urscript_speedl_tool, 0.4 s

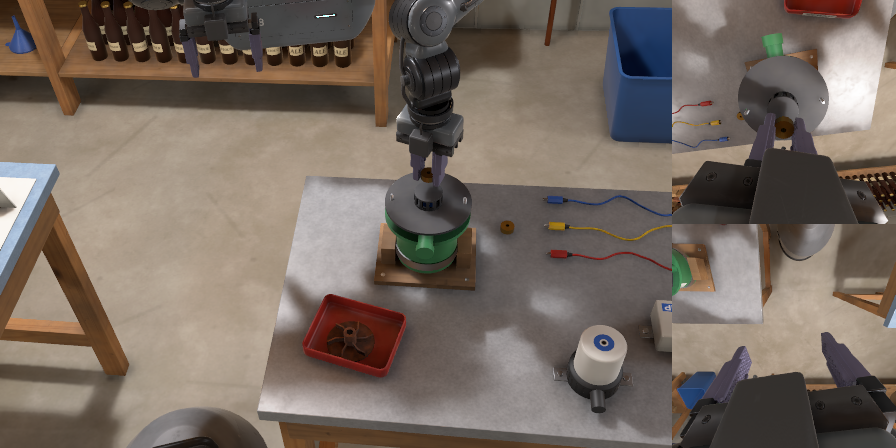R -231 816 1095, 0 100 0, -100 0 -7, 94. L 95 958 963, 1 100 0, -89 1 46, 24. Base. Camera 1973, -5 74 67, 100 6 0

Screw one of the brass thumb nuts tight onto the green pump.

speedl(in_tool([0.000, 0.000, 0.000, 0.00, 0.00, 0.00]), a=5) # right
rq_move(0) # right
speedl(in_tool([0.053, 0.125, 0.058, 0.01, -0.01, -0.27]), a=5) # left
rq_move(254) # left
set_base([0.000, 0.000, 0.000])
